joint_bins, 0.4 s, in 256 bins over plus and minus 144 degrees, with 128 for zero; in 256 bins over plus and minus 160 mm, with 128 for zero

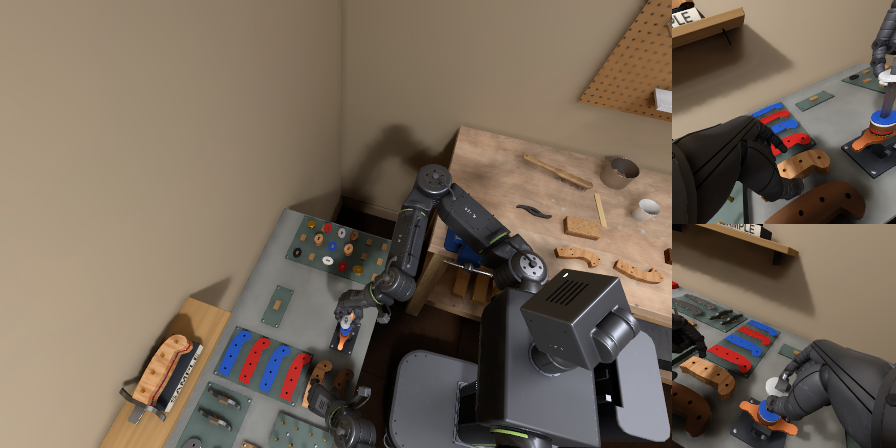R joints 96 44 -99 132 48 -67 112, 460 -39 140, 5 42 -91, 100 -9 1, 14, tips 14 21 104, 12 57 105, 5 38 53, -9 36 47, -19 36 43. L joints 107 58 -124 128 42 -37 96, 474 123 83, 0 -40 -92, -99 12 -5, 24, tips 13 -14 104, 13 -64 106, 6 -36 62, -8 -34 55, -18 -33 50. Torso joints 740. Base. Camera 409 237 1122, 14 -50 -86, -97 -25 -1

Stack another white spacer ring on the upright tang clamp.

124 127 125 127 121 130 130 0 128 117 131 126 138 131 128 128 128 128 128 128 128 128 128 128 128 128 128 128 128 128 75 128 128 128 128 128 128 128 128 128 128 128 128 128 128 128 127 128 128 128
